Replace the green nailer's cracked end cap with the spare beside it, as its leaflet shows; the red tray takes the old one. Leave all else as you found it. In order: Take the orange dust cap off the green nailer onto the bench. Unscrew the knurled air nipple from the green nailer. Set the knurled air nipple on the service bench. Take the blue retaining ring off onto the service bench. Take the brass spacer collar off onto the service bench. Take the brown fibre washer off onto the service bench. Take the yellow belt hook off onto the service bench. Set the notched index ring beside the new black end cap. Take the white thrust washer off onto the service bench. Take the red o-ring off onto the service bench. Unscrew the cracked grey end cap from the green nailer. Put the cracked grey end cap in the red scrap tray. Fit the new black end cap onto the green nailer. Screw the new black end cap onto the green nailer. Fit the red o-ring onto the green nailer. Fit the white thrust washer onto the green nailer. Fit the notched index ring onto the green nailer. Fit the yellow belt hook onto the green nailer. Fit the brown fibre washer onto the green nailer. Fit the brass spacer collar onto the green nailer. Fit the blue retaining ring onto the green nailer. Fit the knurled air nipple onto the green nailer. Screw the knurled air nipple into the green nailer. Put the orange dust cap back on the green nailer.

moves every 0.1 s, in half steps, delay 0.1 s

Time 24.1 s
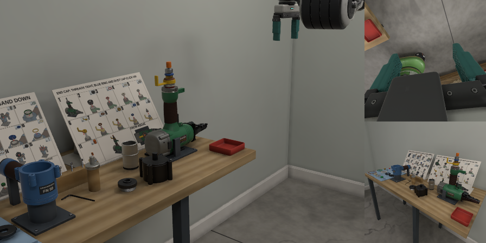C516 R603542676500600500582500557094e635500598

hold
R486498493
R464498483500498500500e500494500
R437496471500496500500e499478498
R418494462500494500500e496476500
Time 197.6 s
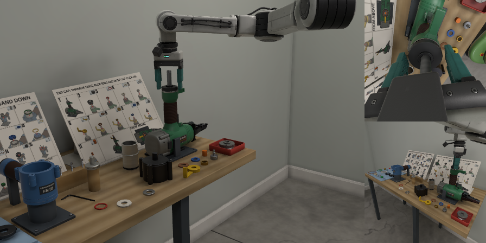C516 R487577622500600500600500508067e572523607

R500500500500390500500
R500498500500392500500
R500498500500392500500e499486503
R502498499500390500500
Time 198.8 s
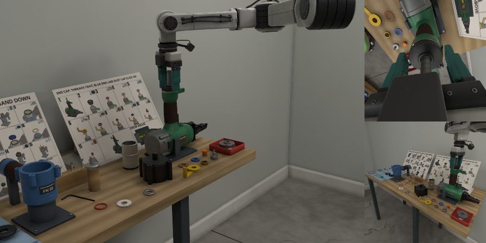C516 R487577622500600500426500567067e572515609

R499500498500390500500e500494500
R500500500500392500500
R502498499500392500500e503490501
R502500499500390500500
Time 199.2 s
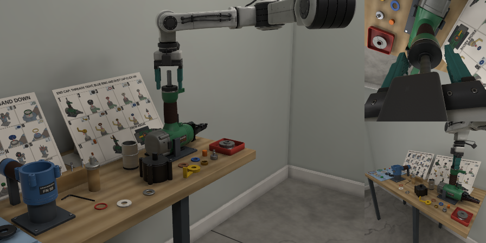C516 R487577622500600500400500493067e572514609

R500498500500390500500e498490501
R500498500500392500500
R500498500500392500500e498492501
R500500500498394501500
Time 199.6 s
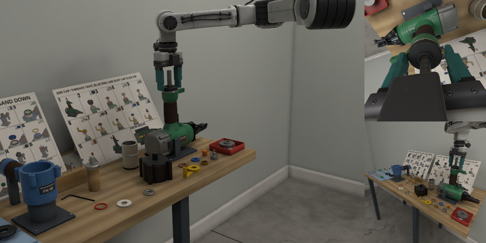C516 R487577622501600500436501423067e572513609

R500498500498412501500e504492500
R500500500501438502500
R500500500501466502500
hold
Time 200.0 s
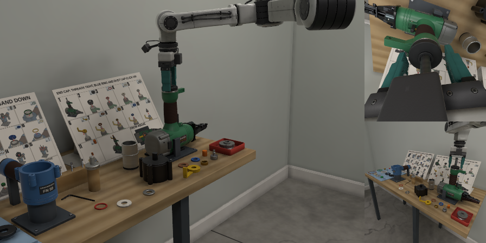C516 R487577622500600500480500402067e572512609

hold
R502498499500502500460
R502498499500500500460
R500498500500500500460
R500500500500500500460
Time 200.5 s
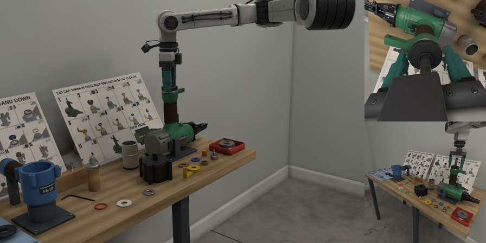C516 R487577622500600500481500402059e572512609

R500500500500500500490
R500500500500500500490
R500500500500504500490
R500500500500524500500
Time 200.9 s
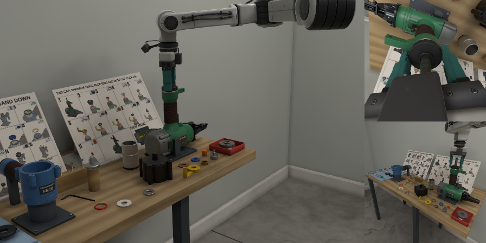C516 R487577622500600500480500402057e572512609

R500500500500546500500
R500500500500574500500e500500500
R500500500499598498500
R500500500499608498500
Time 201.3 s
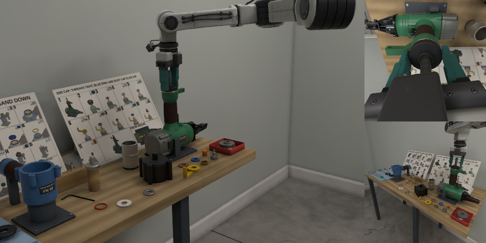C516 R487577622500600500427500432057e572513609

R500500500500608500500e500502500
R500500500502608499500
R500500500500610500500
R500500500500610500500e502508499
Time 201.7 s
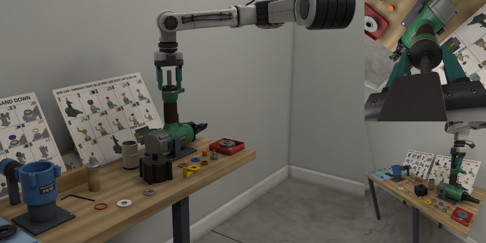C516 R487577622500600500400500496057e572514609

R500500500500608500500
R500500500499608498500e497504499
R500500500499610498500
R500500500499610498500
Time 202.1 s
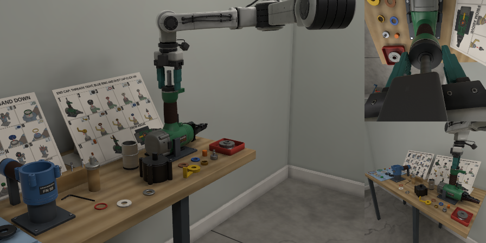C516 R487577622500600500435500576057e572516609

R500500500499610498500e499506498
R502500499499608498500
R502500499500608500500
R502500499500610500500e497510499
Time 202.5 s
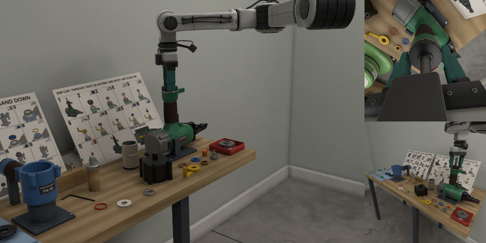C516 R487577622500600501500499600057e572518608

R502500499498610501500
R502500499498608501500e502508499
R502500499498608501500
R501500497498610501500
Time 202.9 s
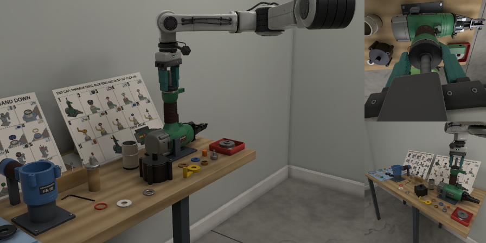C516 R487577622500600501572500569057e572520608

R501500497498610501500e499512498
R501500497498610501500
R501500497498608501500
R501500497498608501500e499514498
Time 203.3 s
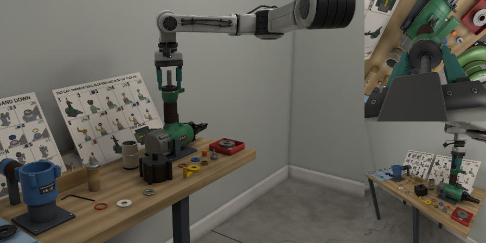C516 R487577622500600500599500486057e572523607

R499500498498610501500
R499500498500610500500
R499500498500606500500e500516496
R500500500500586500500
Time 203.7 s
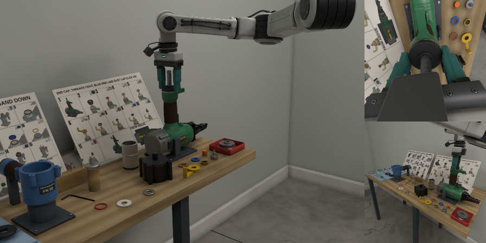C516 R487577622500600500566500425057e571526607

R500500500500562500500
R500500500500534500500
hold
hold
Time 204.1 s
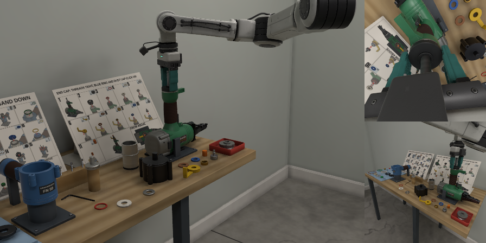C516 R487577622500600500542500409057e571528606

R499500498500500500515
R499500498500500500510
hold
hold
hold
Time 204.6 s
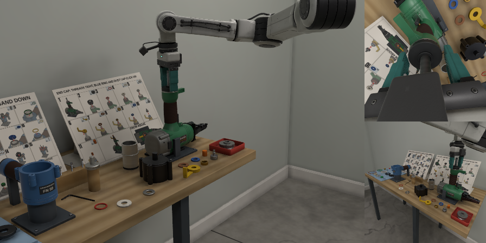C516 R487577622500600500542500409067e571528606

hold
R501498502501496502500
R500498500501478502500
R502500499500454500500e502488504
R502500499500426500500
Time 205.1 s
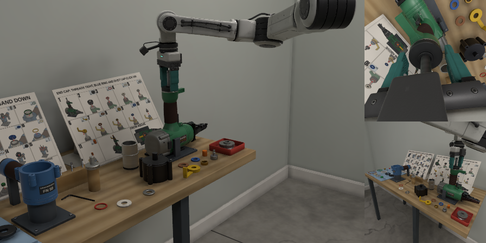C516 R487577622500600500552500415067e571527606

R501498502500404500500e504480505
R500498500500394500500
R499498498500390500500
R499500498500390500500e502482504
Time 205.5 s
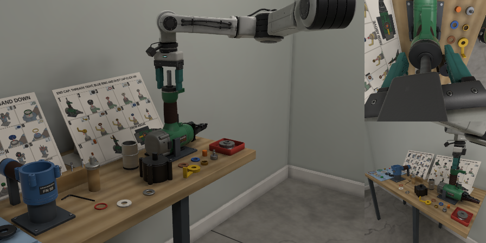C516 R487577622500600500595500469067e572524607

R500498500500392500500
R500498500500392500500
R500500500500392500500e501488502
R500500500500390500500
